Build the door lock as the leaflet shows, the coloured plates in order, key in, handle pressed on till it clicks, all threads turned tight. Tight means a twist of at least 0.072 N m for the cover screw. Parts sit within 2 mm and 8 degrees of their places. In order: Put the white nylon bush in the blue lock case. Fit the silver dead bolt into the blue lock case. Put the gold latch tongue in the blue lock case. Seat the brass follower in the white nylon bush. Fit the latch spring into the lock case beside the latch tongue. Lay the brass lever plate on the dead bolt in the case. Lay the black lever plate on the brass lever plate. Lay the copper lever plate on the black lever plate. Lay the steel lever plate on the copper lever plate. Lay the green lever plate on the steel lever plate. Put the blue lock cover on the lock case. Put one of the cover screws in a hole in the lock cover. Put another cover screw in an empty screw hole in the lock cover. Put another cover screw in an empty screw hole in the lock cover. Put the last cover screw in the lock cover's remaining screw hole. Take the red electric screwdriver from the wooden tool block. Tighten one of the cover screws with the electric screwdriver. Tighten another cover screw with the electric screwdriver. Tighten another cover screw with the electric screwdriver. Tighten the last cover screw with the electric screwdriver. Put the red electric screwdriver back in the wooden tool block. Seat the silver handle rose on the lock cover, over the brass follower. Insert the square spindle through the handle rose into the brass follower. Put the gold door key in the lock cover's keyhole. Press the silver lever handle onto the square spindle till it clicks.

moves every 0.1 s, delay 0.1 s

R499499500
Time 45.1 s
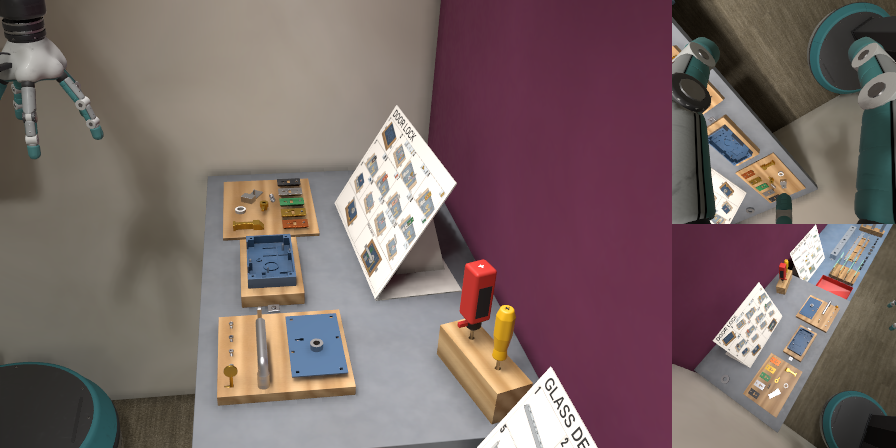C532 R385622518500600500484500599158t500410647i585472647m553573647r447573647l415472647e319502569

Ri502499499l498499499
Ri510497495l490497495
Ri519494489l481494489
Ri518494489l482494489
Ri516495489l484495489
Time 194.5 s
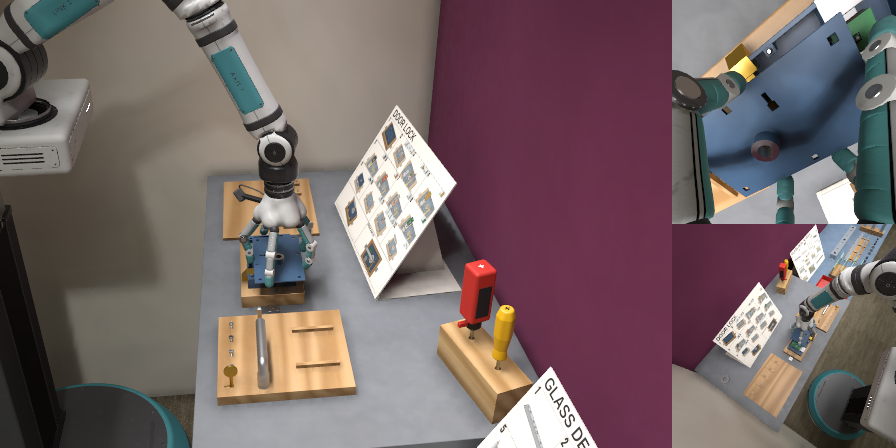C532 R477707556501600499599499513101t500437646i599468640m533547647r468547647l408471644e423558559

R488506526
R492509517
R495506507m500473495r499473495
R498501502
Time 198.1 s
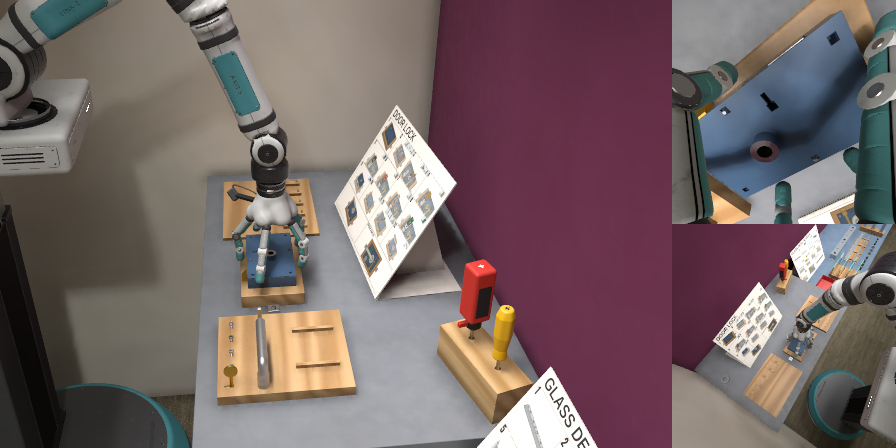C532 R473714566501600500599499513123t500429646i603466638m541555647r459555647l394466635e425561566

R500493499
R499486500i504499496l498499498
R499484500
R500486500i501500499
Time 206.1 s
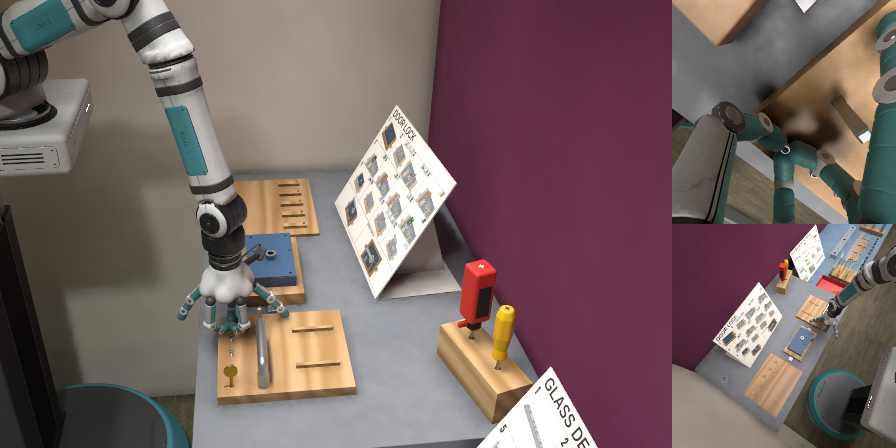C532 R455723515500600500503500400005t500489633i602467637m507509633r494508632l403468641e420566532

R499497500t500504497i494502504l502501501
R499494500i493502504l502500501
R499491500
R499482502i496501503m498496497l501500501
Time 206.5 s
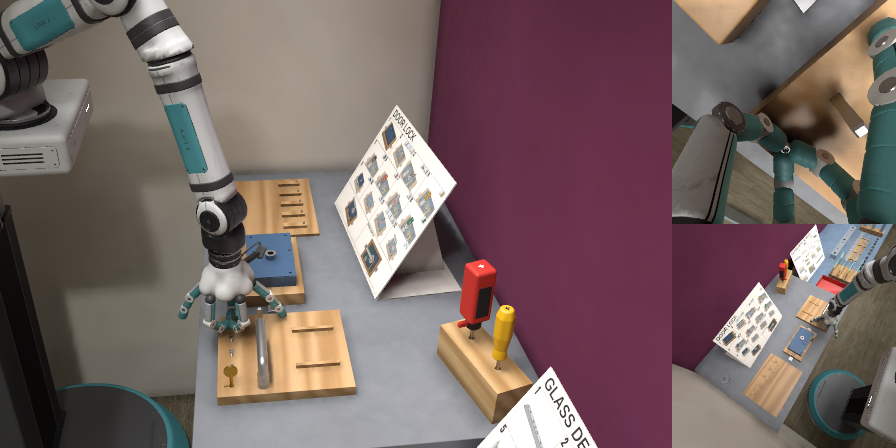C532 R455722515500600500503500400005t500490632i597469641m507509633r494508633l406469642e420565532

R500471504
R504467515
R509472533
R513481547t500503498i501500499
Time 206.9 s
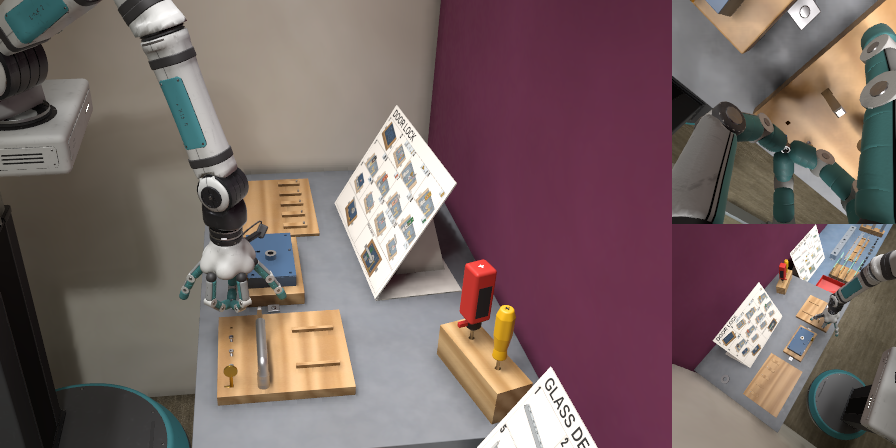C532 R457711519500600500503500400005t500490632i594469643m507509633r494508633l406469643e416557536

R515491553
R515497555
R515499555i499501500
R514499554
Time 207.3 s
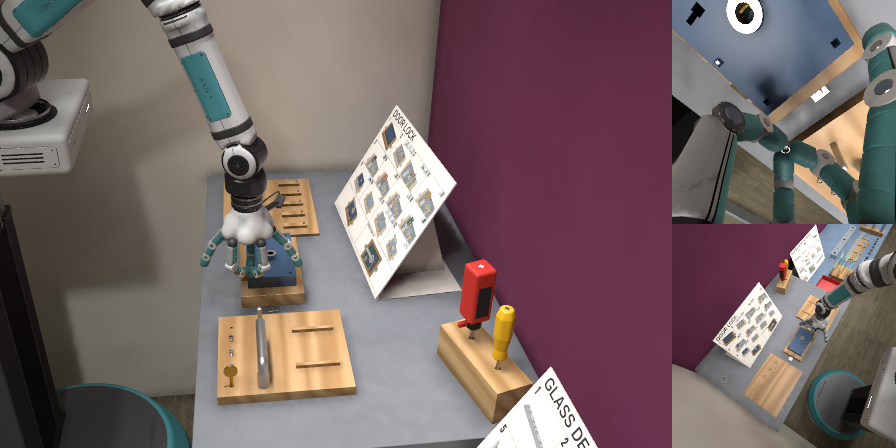C532 R464707542499600499503499400005t500490632i595469642m507509633r494508633l406469643e418554550

R514499554
R515500554
R516499554
R514500551
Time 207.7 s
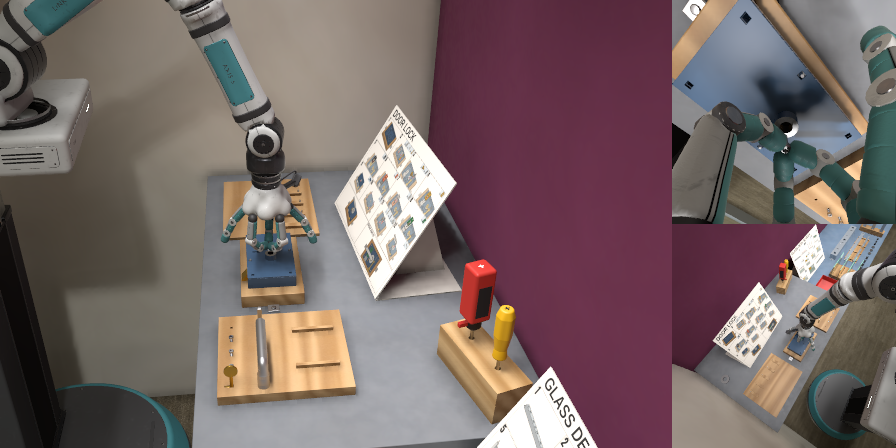C532 R471707565499600499503499400005t500490632i593470643m507509633r494508633l406469643e421555564

R512501546
R510505537501501499500
R508509526
R504509515501500500500m498495496
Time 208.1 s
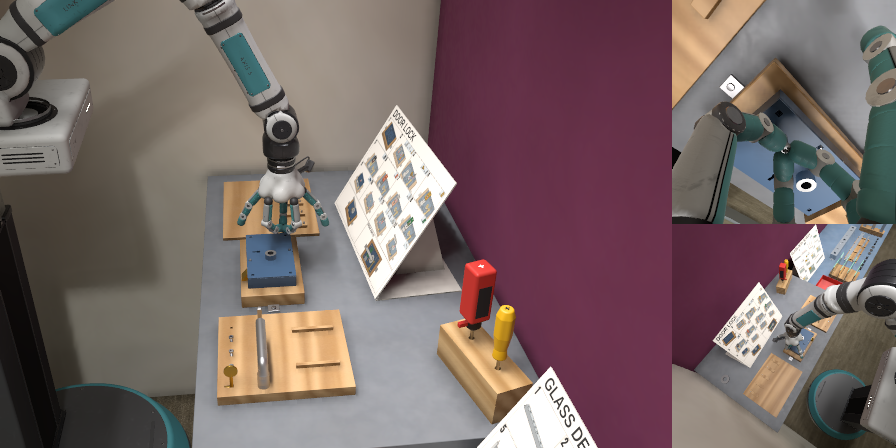C532 R477709583500600499502499400005t500490632i594470643m507509633r494508633l406469643e423559575

R501504505
hold
hold
R499499499
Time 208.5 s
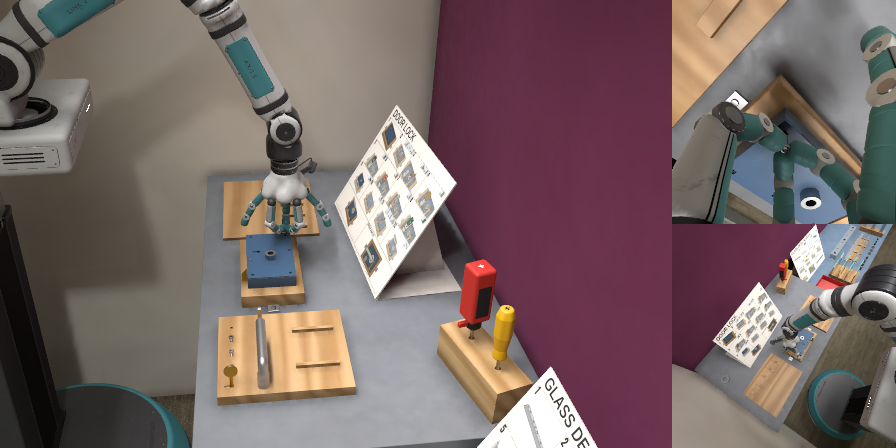C532 R478711586500600500502500400005t500490633i593470643m507508633r494508632l406469643e424562577

hold
hold
hold
R499499498
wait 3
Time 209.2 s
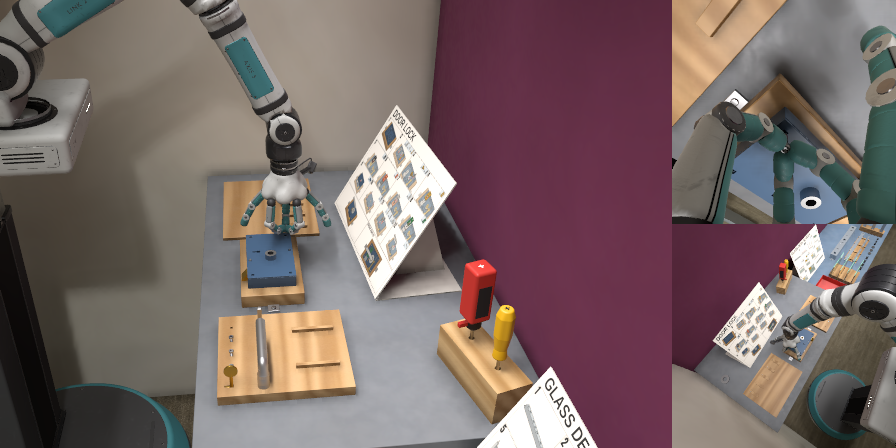C532 R478711586500600500502500400005t500490633i594470643m507508633r494508632l406469643e424562577

R499501499
R499502500
R499502500
R499501499
R499502499
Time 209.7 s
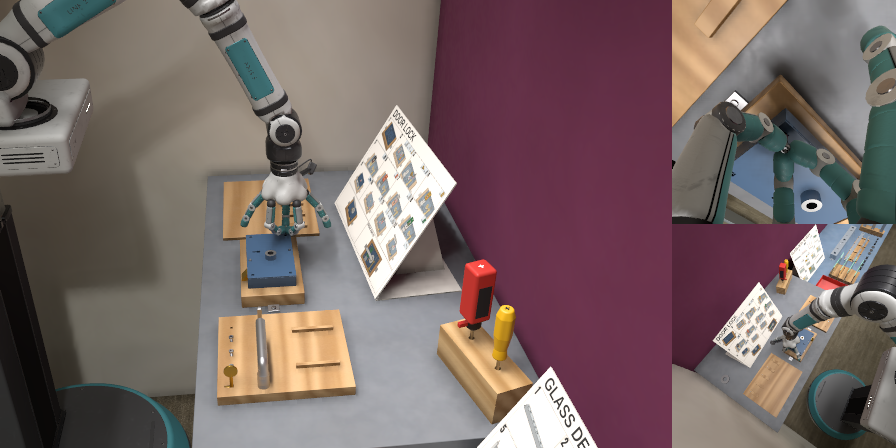C532 R478712586500600500502500400005t500490633i593470643m507508633r494508632l406469643e425562577

R499502499
R499502499
hold
hold
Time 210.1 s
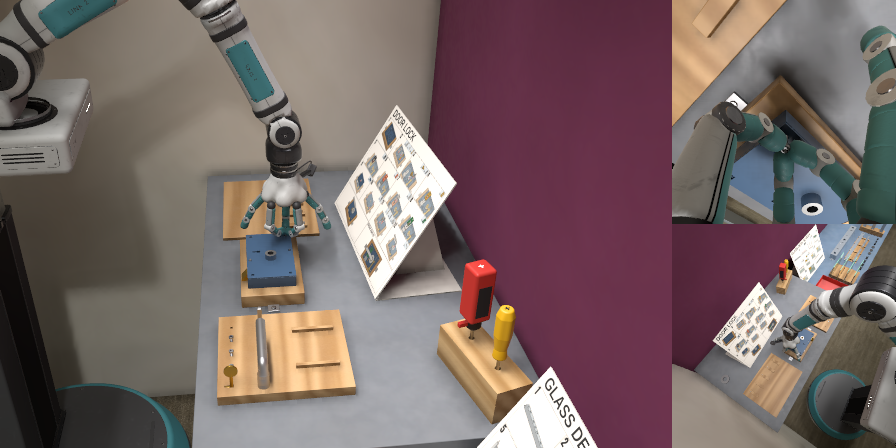C532 R478713586500600500502500400005t500490633i594470643m507508633r494508632l406469643e425563577

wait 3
R499500499
R499501499
hold
hold
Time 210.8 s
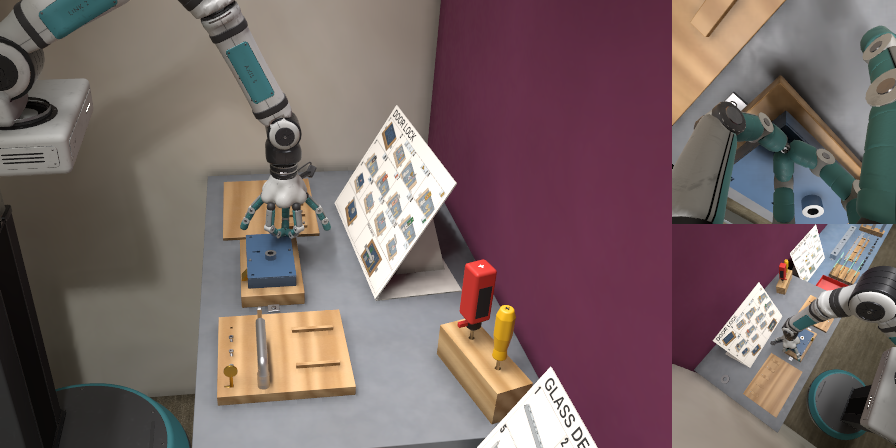C532 R477714586500600500502500400005t500490633i593470643m507508633r494508632l406469643e425563577

hold
R499500499
R499501499
R499502499
hold
R499500499
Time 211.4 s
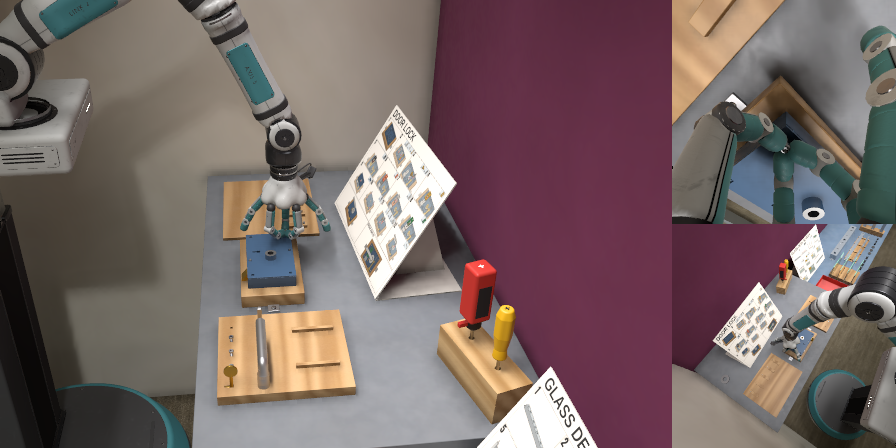C532 R477714586500600500502500400005t500490633i594470643m507508633r494508632l406469643e426564577

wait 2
Rt500502499m499498498r500499500
Rt500499500m500499500r500499500
Rm500501500r500501500
Rm501501500r500501500
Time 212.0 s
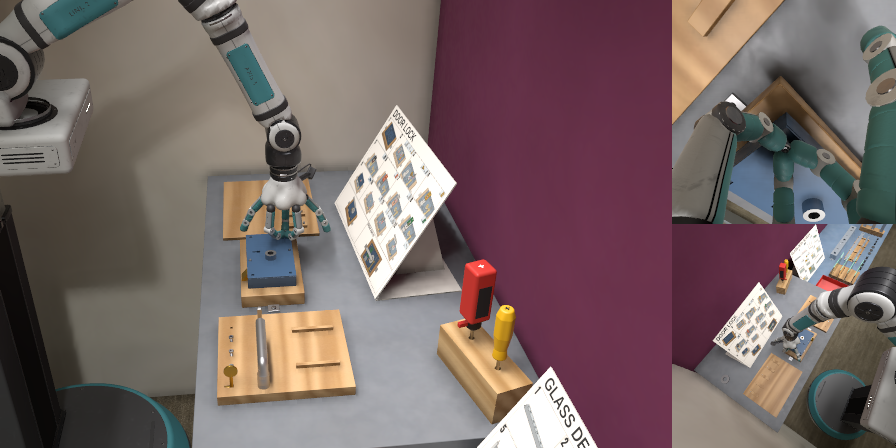C532 R477715586500600500502500400006t500489633i593470643m507509633r494508633l406469643e426564577

Rt500499499r499502499
Rm501501500
Rt500495500m503504500r497504500
Rt500497500i502499499m502503499l498499499
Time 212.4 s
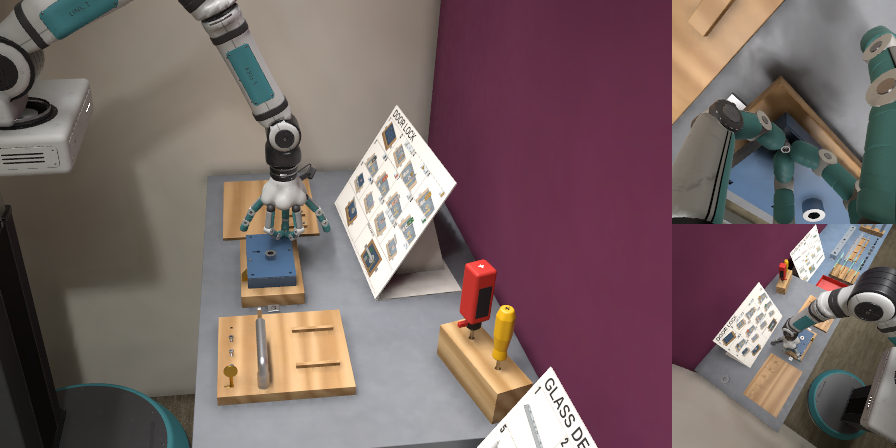C532 R477714586500600500502500400009t500487632i594470643m508510633r493509632l406469643e426564577

Ri510497494l490497494
Ri514495491m500501500l487496491
R499495499i514495490l488496491
R499489499i510497492m499500500l490497492
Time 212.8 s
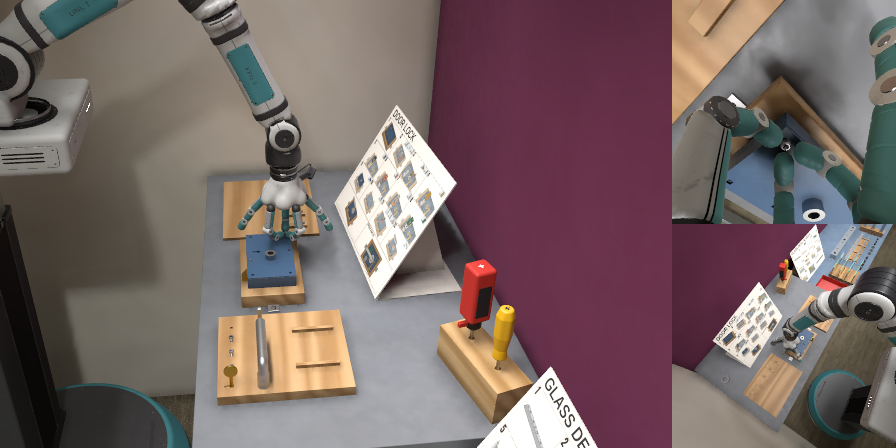C532 R477714586500600500502500400016t500484632i602467638m510513633r491512633l398467638e426564577

R499485499i506498495l493498494
R499485499
R500489499i502499498
R500495499
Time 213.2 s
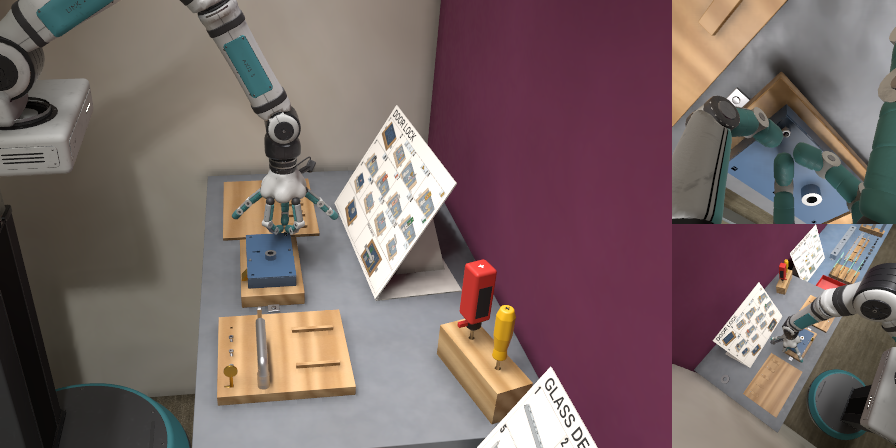C532 R477709586500600500502500400016t500484632i612464630m509513633r491513633l389464630e423560577

Rl499500499
hold
hold
R495499484t500498500m501501500r499502500
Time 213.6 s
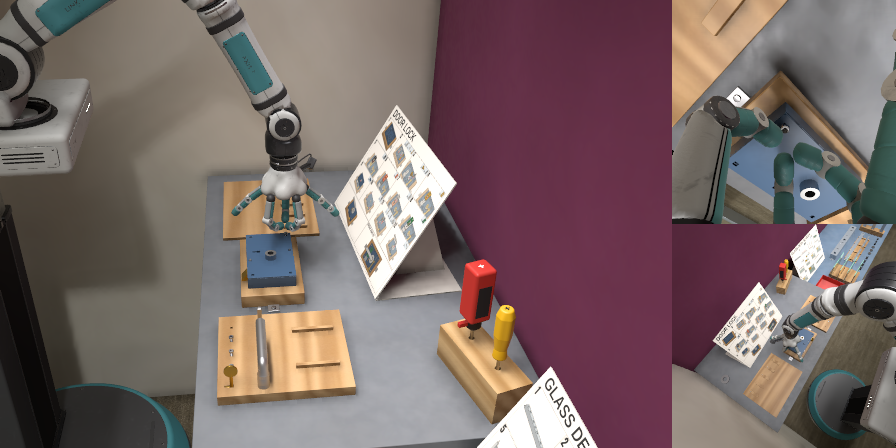C532 R477708586500600500502500400016t500484632i613463629m509513633r491513633l387464629e423560577

R491499466
R488499452
R487499446
R486499443
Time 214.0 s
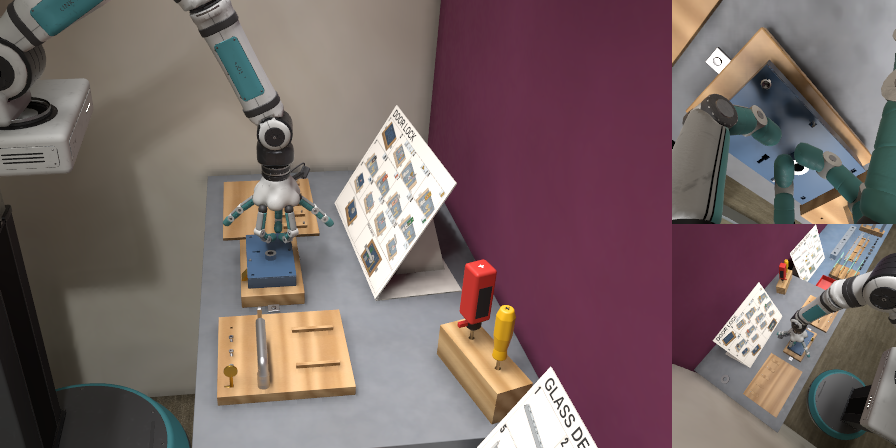C532 R474708571500600500502500400019t500482632i613463629m510514633r490514633l387464629e422558570

R486499443
R486499443
R486500443
R486501443
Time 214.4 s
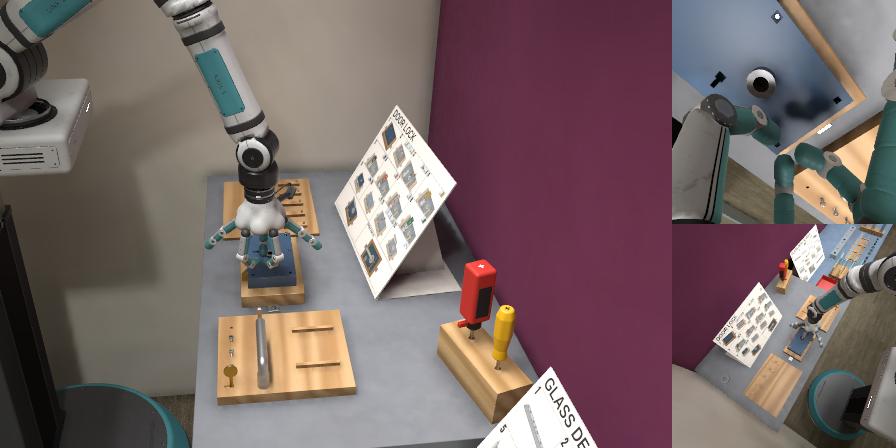C532 R467708547500600501502501400019t500482633i613463629m510514633r490514633l387464629e420556556

R486503444
R487507444
R487510446
R487512451
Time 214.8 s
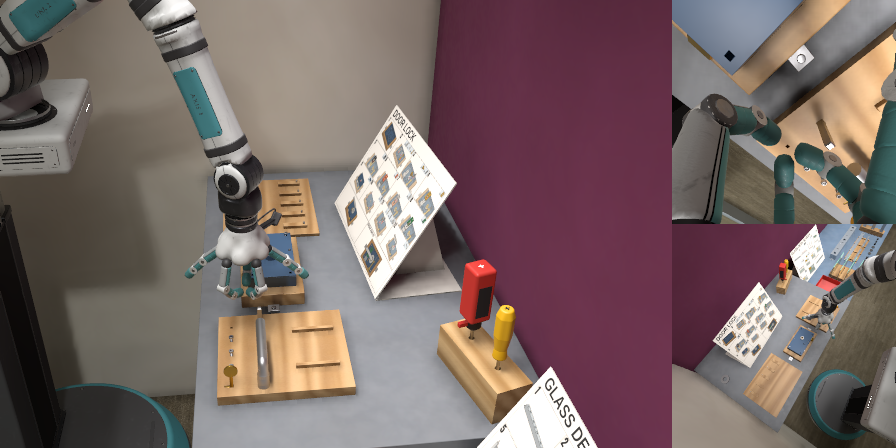C532 R461711523500600501502501400019t500482633i613463629m510514633r490514633l387464629e418557542

R489513457
R492515468
R495514479
R497509490
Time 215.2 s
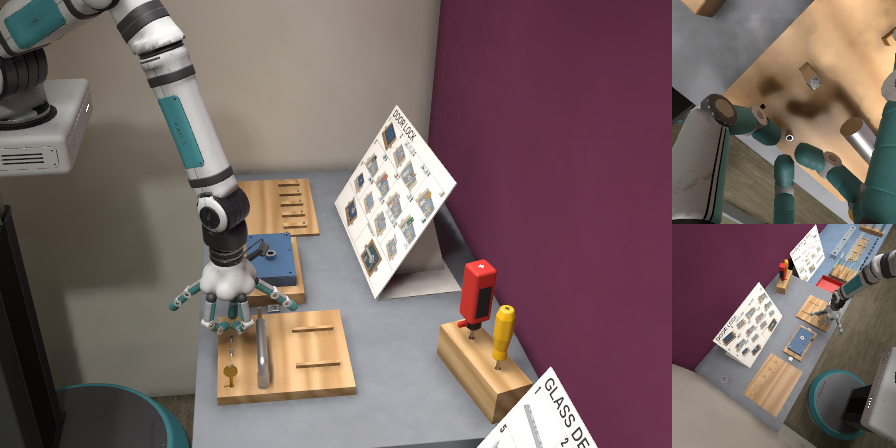C532 R457717507500600501502501400019t500482633i613463629m510514633r490514633l387464629e417562530

hold
hold
hold
hold
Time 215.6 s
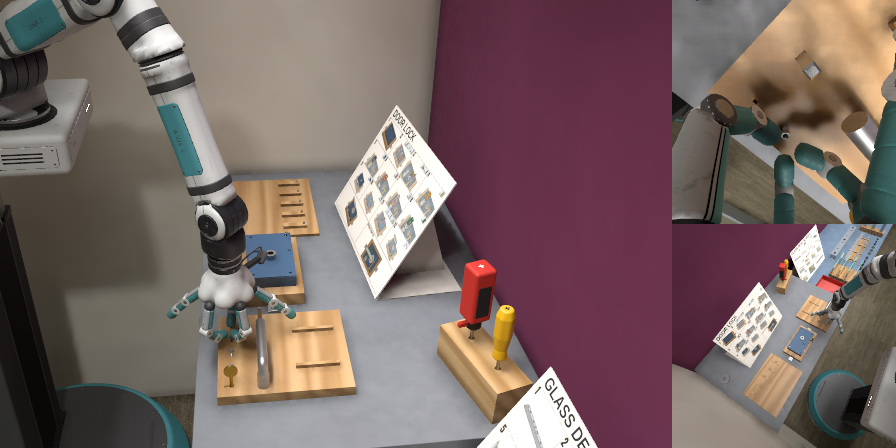C532 R457718505500600500502500400019t500482633i613463629m510514633r490514633l387464629e417565528

hold
R499499501
hold
R499499501
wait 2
R499505500
R498510499
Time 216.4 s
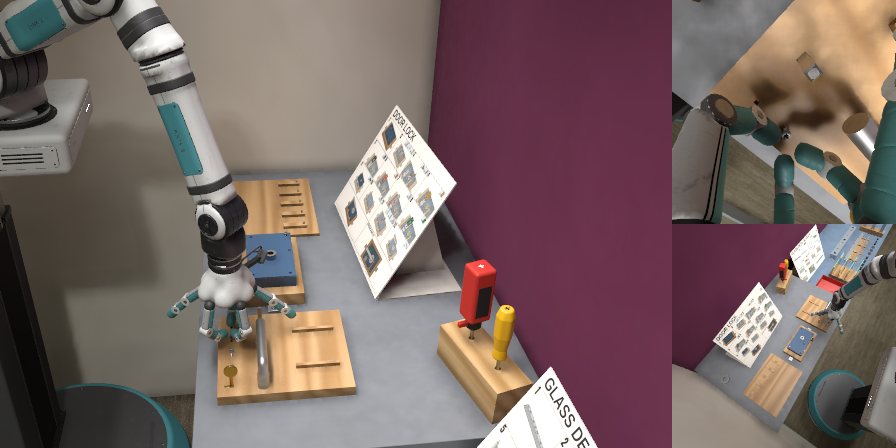C532 R457718506500600500502500400019t500482633i613463629m510514633r490514633l387464629e417564528

R498512499
R499509499
hold
hold
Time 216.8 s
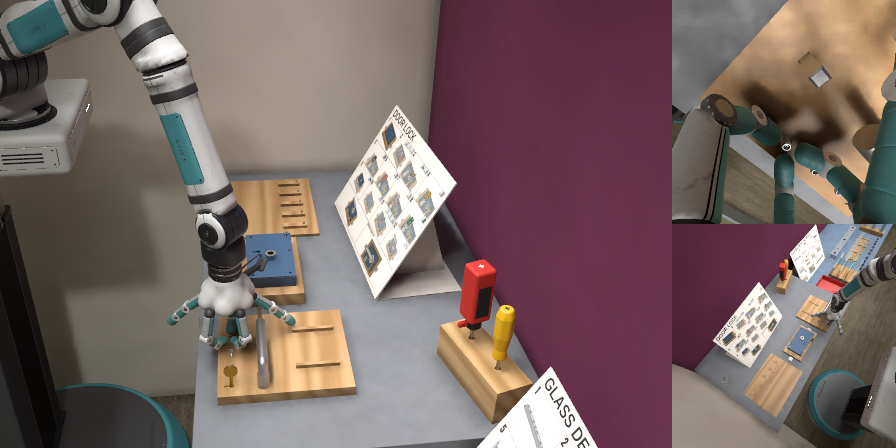C532 R457723505500600500502500400019t500482633i613463629m510514633r490514633l387464629e419568527

hold
Rt500503500m498497500r502497500
Rt500505500m497496500r503496500
Rt500505500m497496500r503496500
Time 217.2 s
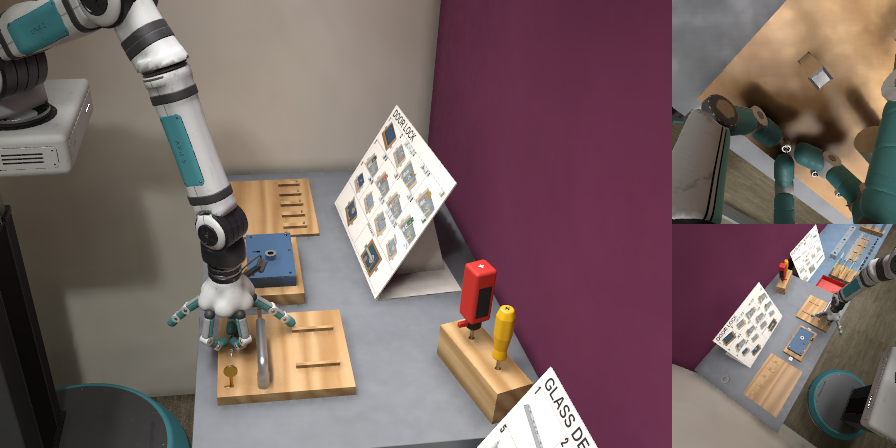C532 R456723505500600500502500400016t500484633i613463629m509513633r491513633l387464629e419568527

Rt500505500m497496500r503495500
Rt500505500m497496500r503495500
Rt500505500m498498500r503495500
Rt500499500m500500499r504495500
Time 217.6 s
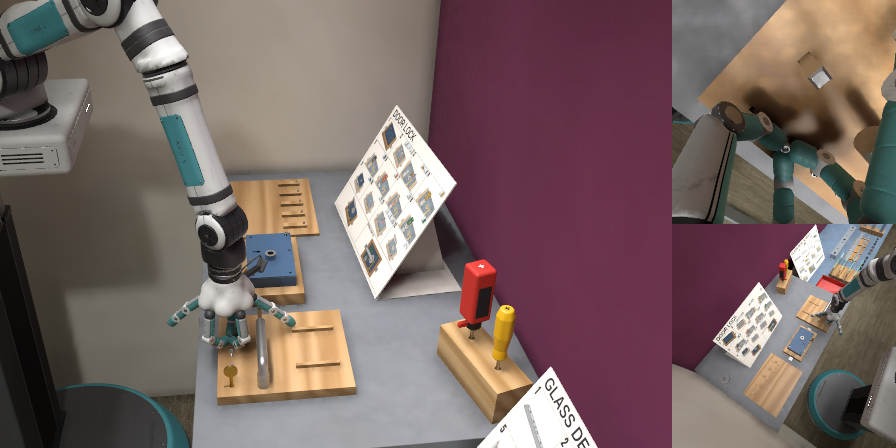C532 R457723505500600500502500400006t500489633i613463629m507509634r494508634l387464629e419568527

Rt500502498m498497497r502499498l500500501
Rt500504496i495501504m497495496r502498496l503501503
Rt500504497i494502505m497496498r501499497l506502505
Ri494502505l506502505
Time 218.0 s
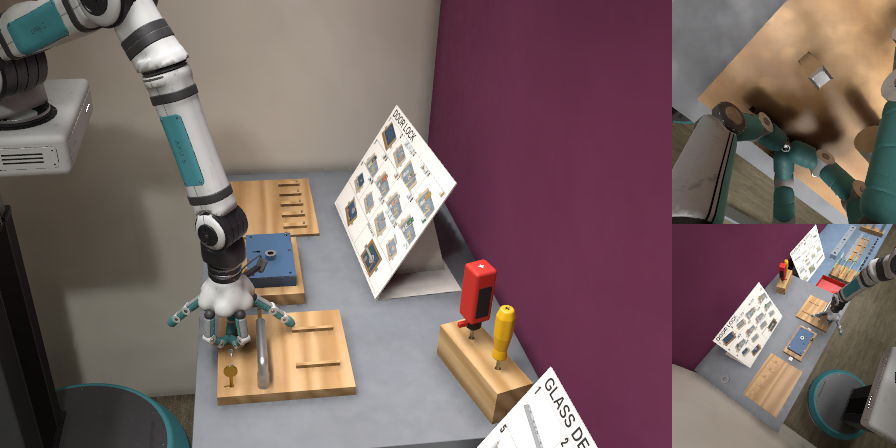C532 R456723505500600500502500400004t500489633i610464631m506509633r495507633l389464630e419568527

Ri495502504m499497499l506502505
Ri495502504l505502504
Ri495502504l506502504
Ri495501503l506502504
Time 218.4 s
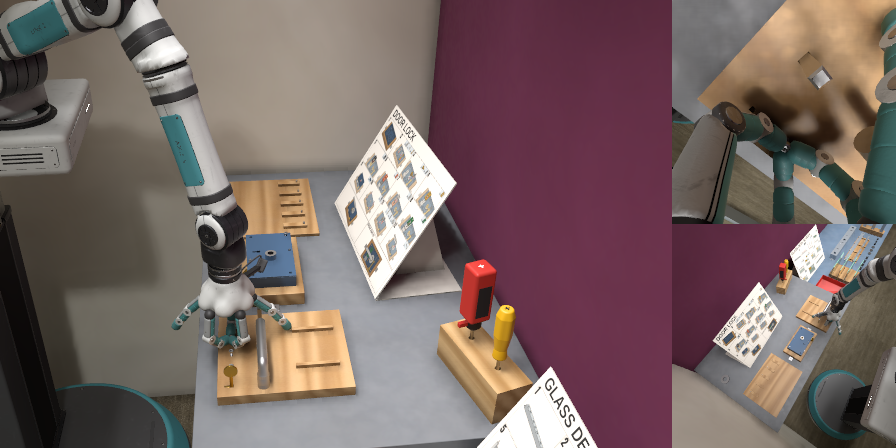C532 R456723505500600500502500400004t500489633i604466636m506509633r494507633l396466636e419568527

Ri495502504
Rl503501502
Ri496501503m499497498r502498497
Rl502500502
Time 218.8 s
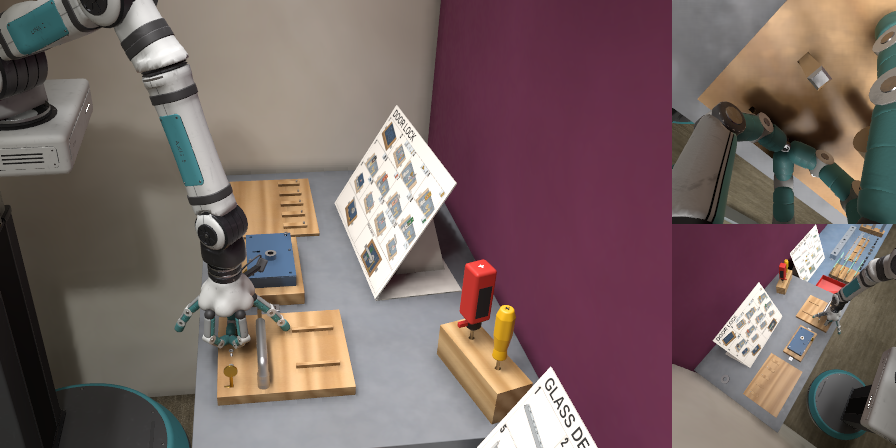C532 R457723505500600500502500400005t500489633i602467638m506509633r494507633l401468639e419568527

hold
Rt500504497l502500501
R499499500i496501503
R499497500i495502503m499496498
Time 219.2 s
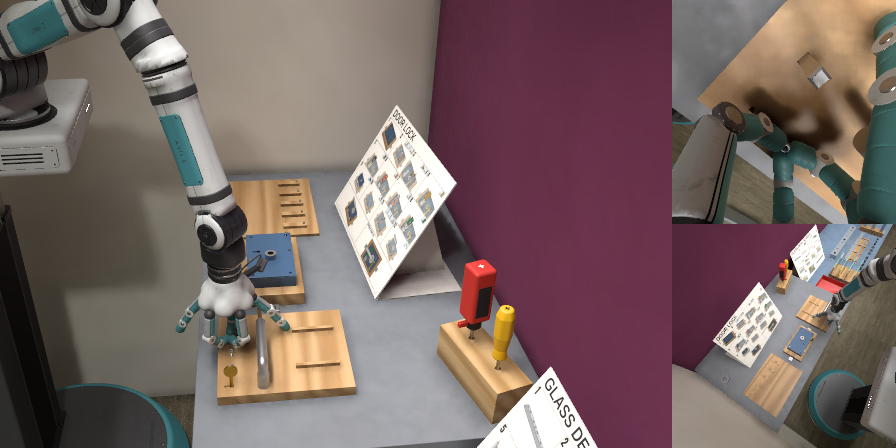C532 R457723505500600500502500400004t500490632i601467638m506509633r494507633l403468641e419568526

R499494500r503497497l503501501
R499490501
R500483501500498500500i496501502
R501474502500496500500
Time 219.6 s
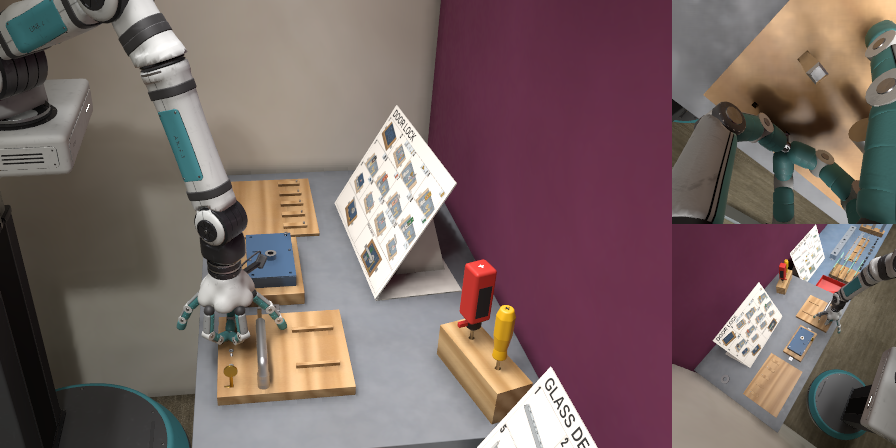C532 R456720505500600500503500400004t500490632i596469641m506509633r494507633l406469642e418566527

R504470510500492500500
R511471523500488500500
R518478534500485500500
R522488540500484500500m500497499l500500501
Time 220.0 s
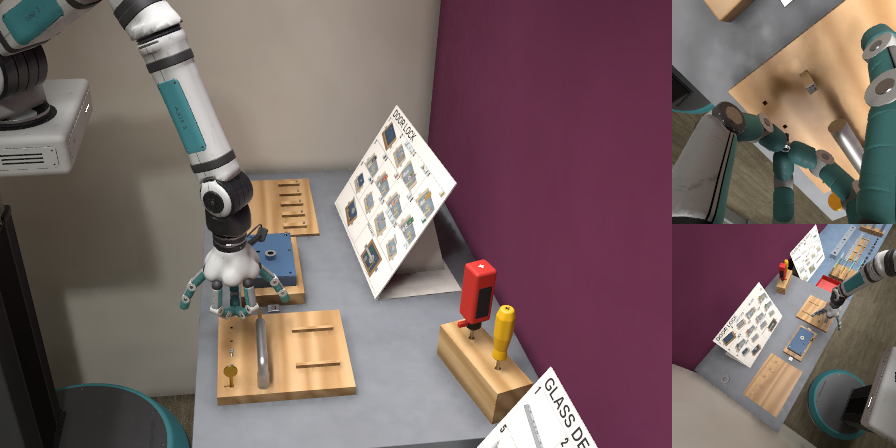C532 R460709512500600500516500401004t500490632i594469642m506509633r494507633l406469642e415558532

R523496542500483500500
R522499542501483500500
R522499542501483500500
R523499542500484500500
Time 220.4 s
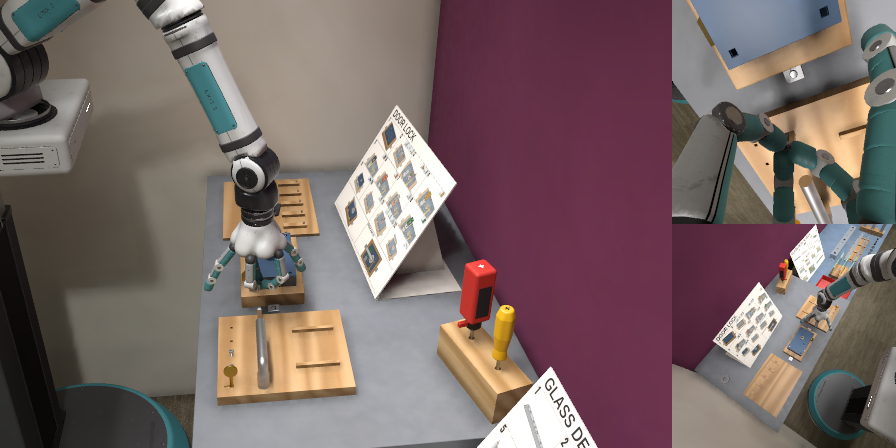C532 R471707529500600500540500408004t500490632i594469643m507509633r495507633l406469643e419557543

R521500540500486500500
R519501536501488499500
R515504528501491499500
R510509519501494500500
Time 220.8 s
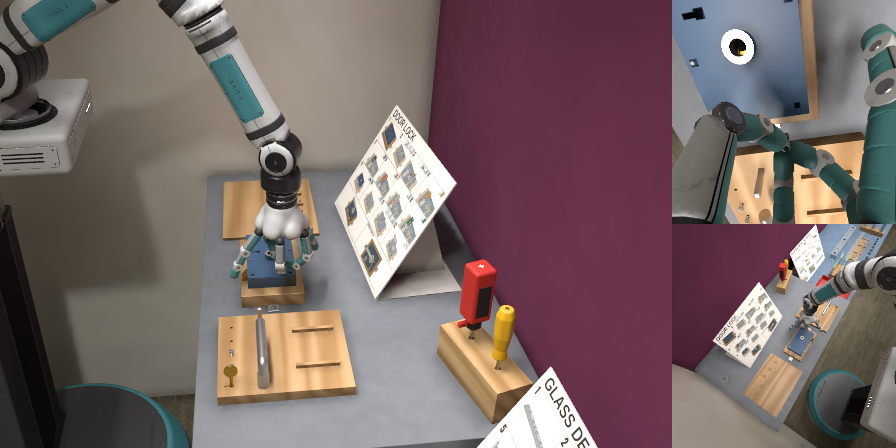C532 R480707545500600500558500418004t500490632i594469643m507509633r495507633l406469643e423560553

R505510511
R502505504
R500500501500500499500
hold
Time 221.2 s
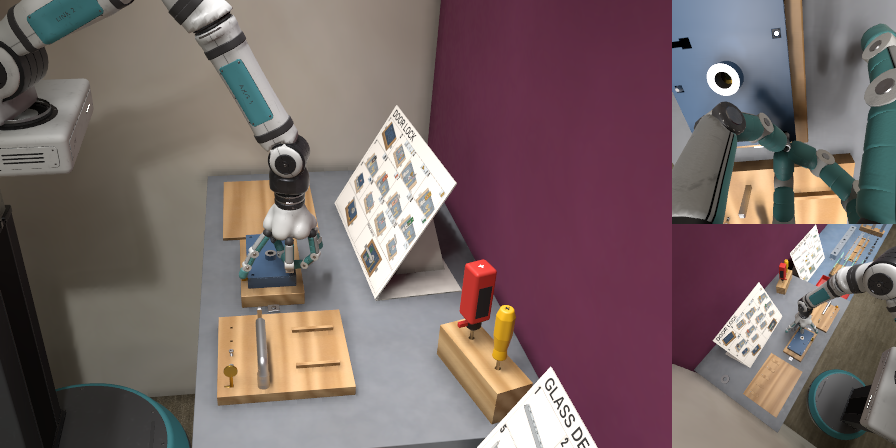C532 R483711549500600501561501420004t500490632i594469643m507509633r495507633l406469643e426564556

hold
R499500499
R498501498
R498501499
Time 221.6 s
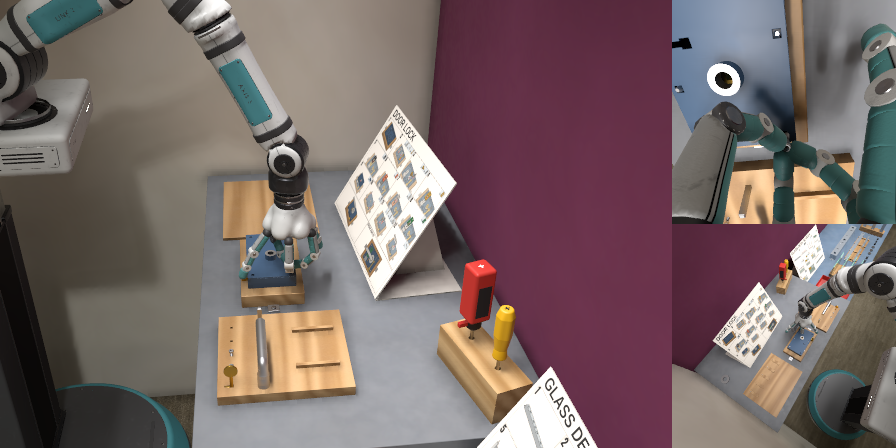C532 R482711549500600500561500420004t500490632i594469643m507509633r495507633l406469643e426563556

R499501500
R499502500
R499503499
hold
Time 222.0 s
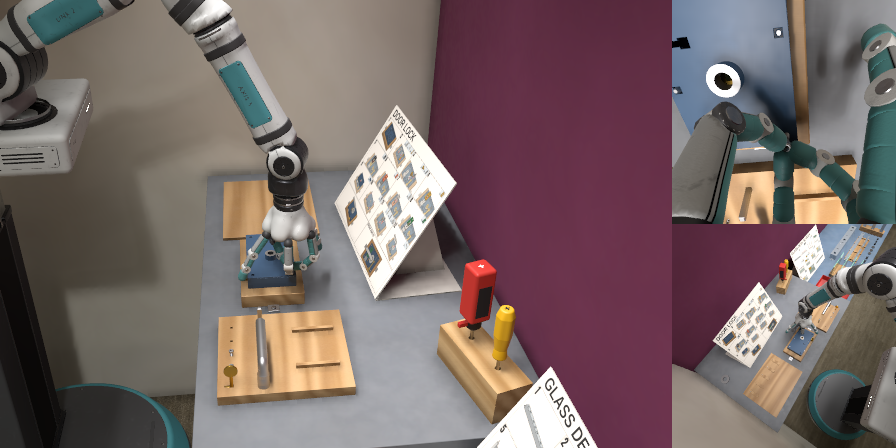C532 R482712549500600500561500420004t500490632i594469643m507509633r495507633l406469643e426564556

hold
hold
R499499500
R500498500
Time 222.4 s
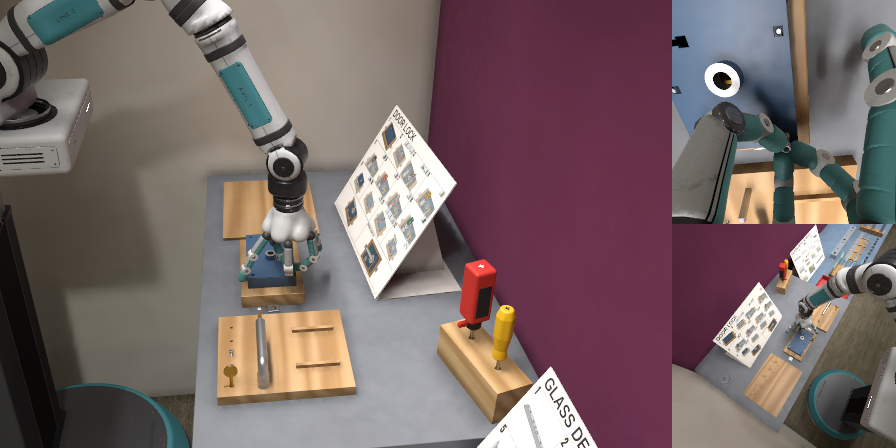C532 R482712549500600500561500420004t500490632i594469643m507509633r495507633l406469643e426564556

R500496500
R499495500
R499496500
hold
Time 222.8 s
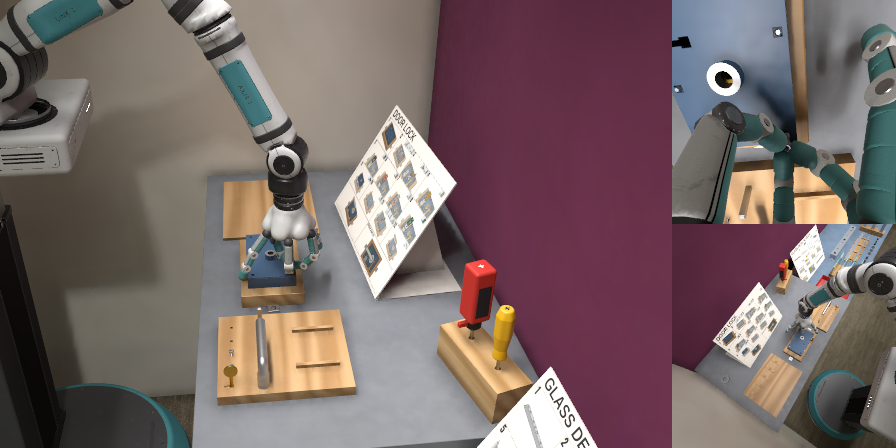C532 R482711549500600500561500420004t500490632i594469643m507509633r495507633l406469643e426563556

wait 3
R499499499
hold
R499499499
hold
hold
R498500499
R497501498
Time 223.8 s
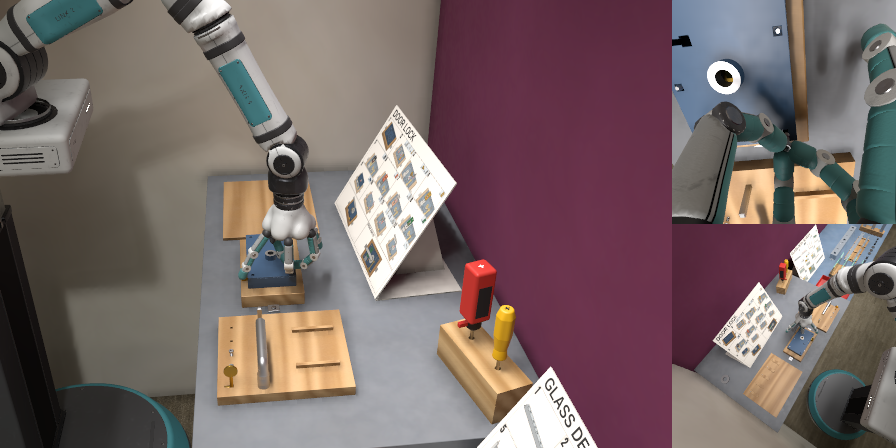C532 R482711549500600500561500420004t500490632i594469643m507509633r495507633l406469643e426563556

R498502499
R499502499
R499502500
R499502500
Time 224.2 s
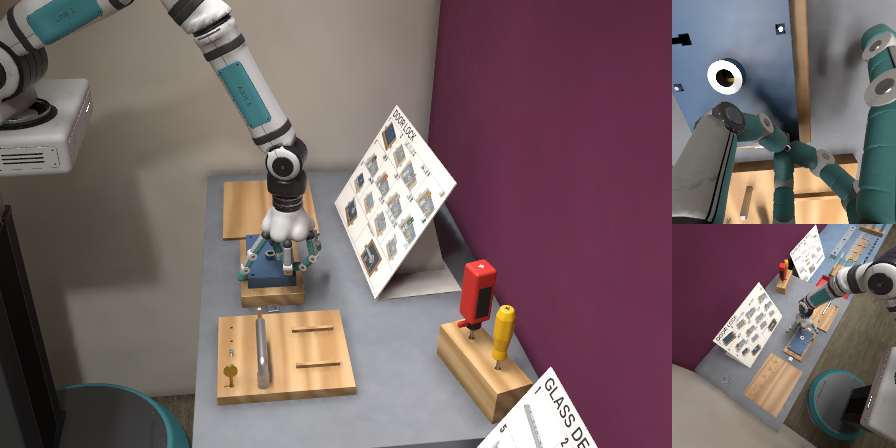C532 R482712549500600500561500420004t500490632i594469643m507509633r495507633l406469643e426564555

hold
hold
hold
R500500499
hold
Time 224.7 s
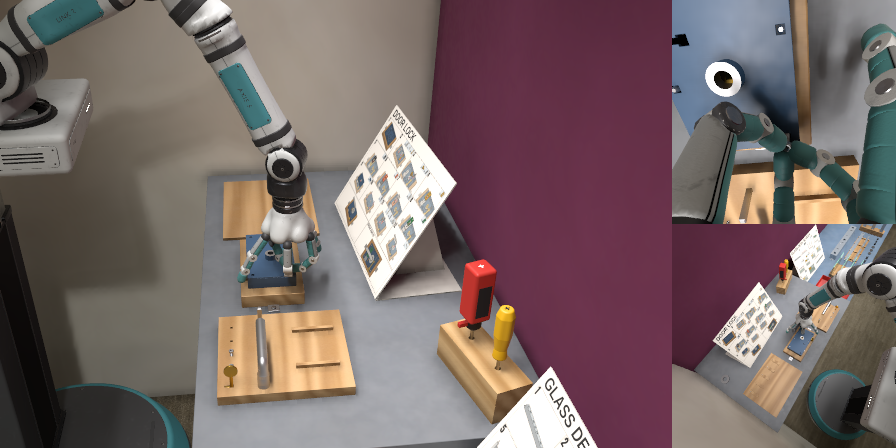C532 R482713549500600500561500420004t500490632i594469643m507509633r495507633l406469643e426564556

R499501500
R499501500
hold
hold
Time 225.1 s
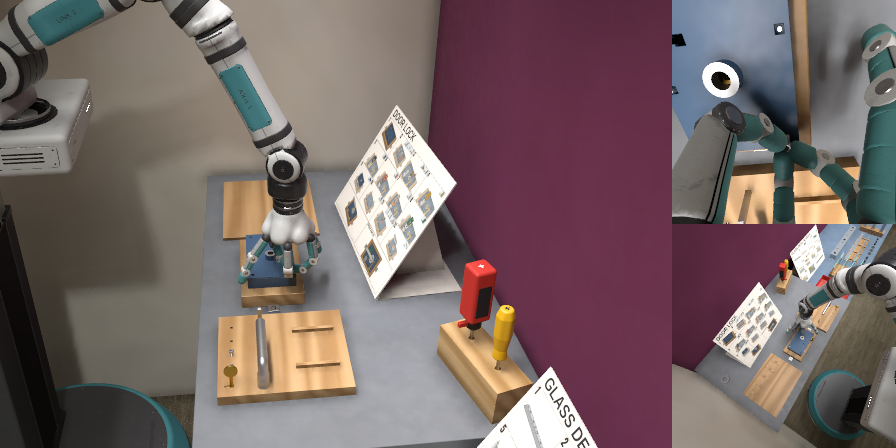C532 R482713549500600500561500420004t500490632i594469643m507509633r495507633l406469643e427565555

hold
R499501500
R499502500
R499502500
R499501500
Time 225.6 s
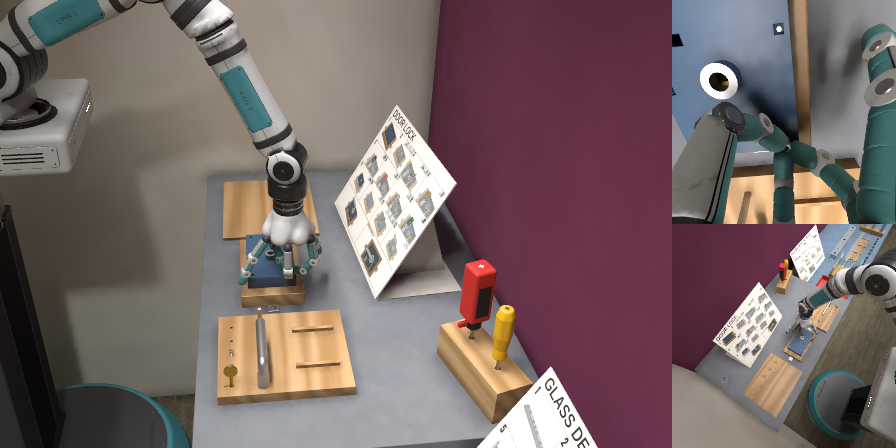C532 R482714549500600500561500420004t500490632i594469643m507509633r495507633l406469643e427565555

hold
hold
hold
Rt500502499m499498500r501499499
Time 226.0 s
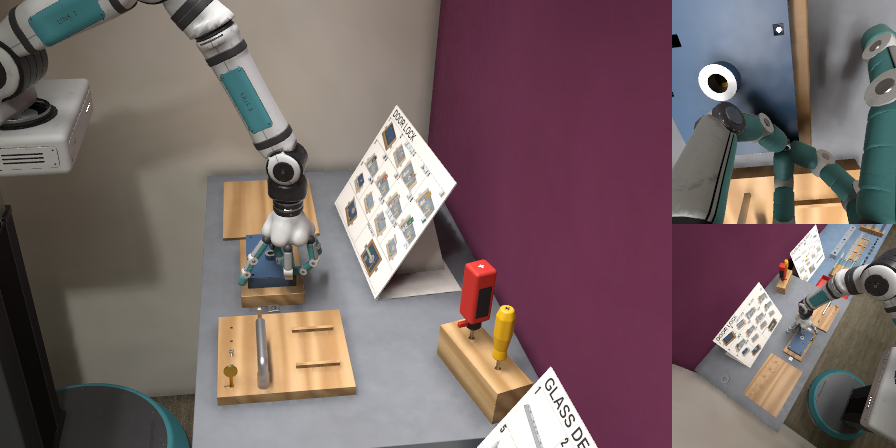C532 R482714549500600500561500420004t500490632i594469643m507509633r495507633l406469643e427566555

Rt500500499m500499500r500499500
Rt500499500m501500500r500501500
Rm501501499r499501499
Rt500499499m501501499
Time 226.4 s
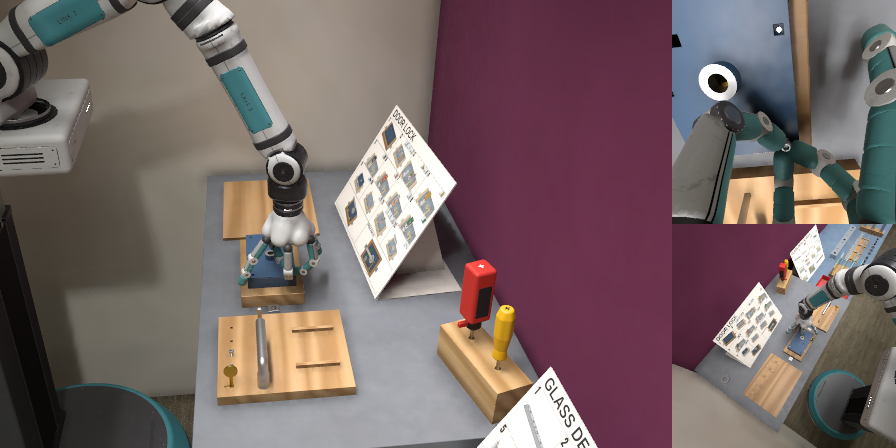C532 R482714549500600500561500420006t500488633i594469643m507510634r494508634l406469643e427566555

Rt500499500r499501500
Rt500495500m503504500r497504500
Rt500496500m502503500
Ri507498496m501502500r497504500l493498496
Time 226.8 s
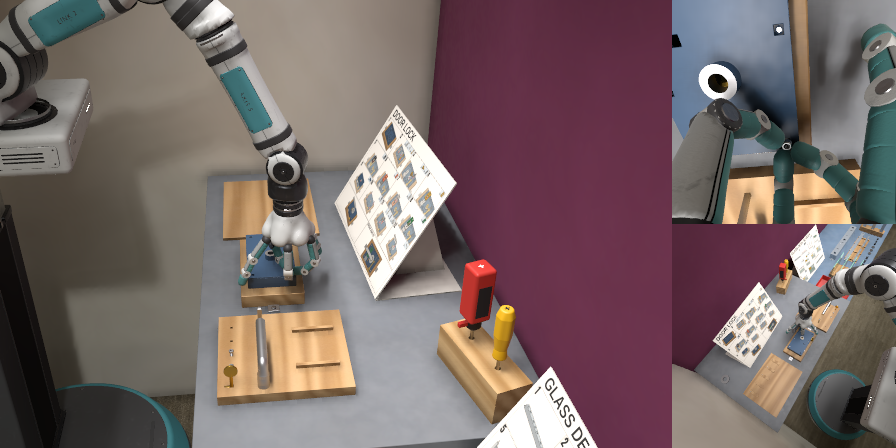C532 R482714549500600500561500420012t500485632i594469643m509512633r492510633l406469643e427566555

Ri512496492l488496492
R499496499i513496491l486496490
R499489499i511497492
R499484500i508498494l492498493
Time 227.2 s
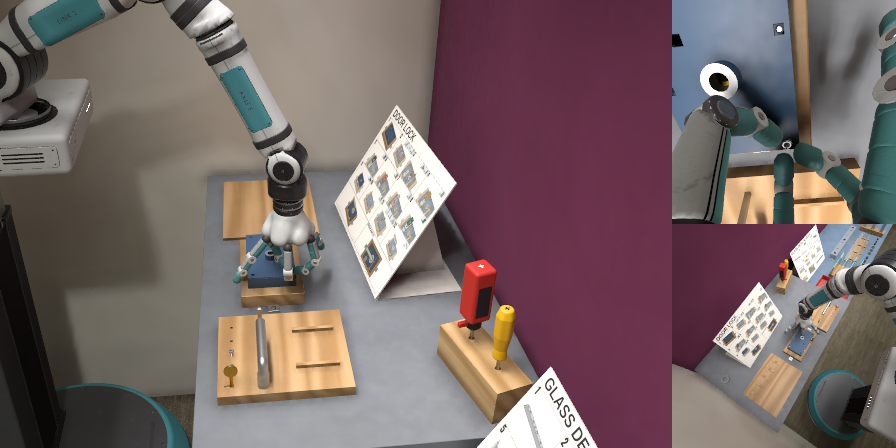C532 R482713549500600500561500420017t500484632i606466635m510513633r490513633l394466635e427565555

R500485500i505498496l495498495
R500489500
Rl498499498
Ri501500499
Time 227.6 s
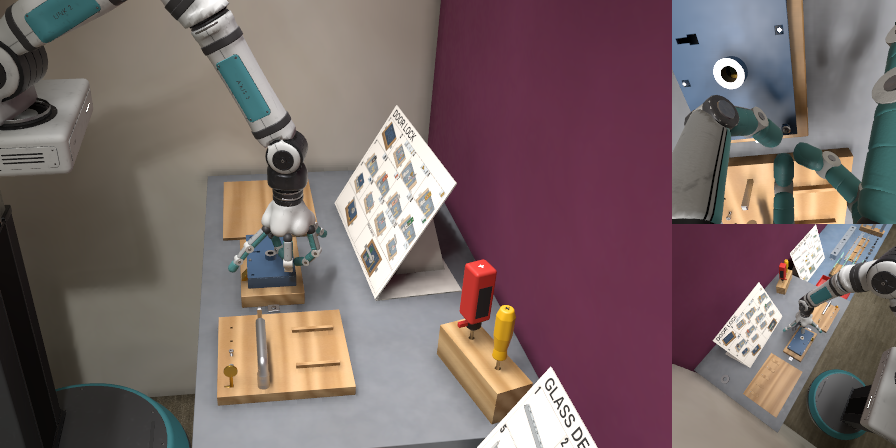C532 R482708549500600500561500420017t500484632i612464630m510513633r490513633l388464630e425562556

hold
hold
R494499488500486500500t500499501i502499498m501501500r500501500
R490499477500472500500
R488499472500466500500
